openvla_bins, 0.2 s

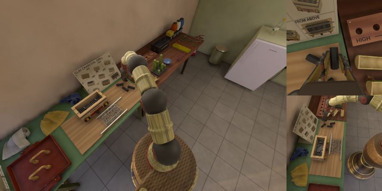R -202 -189 1217, -18 38 91, 77 -52 37, 29. Base. Camera 954, 0 -58 -82

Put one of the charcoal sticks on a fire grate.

115 128 100 126 125 127 45 128 128 128
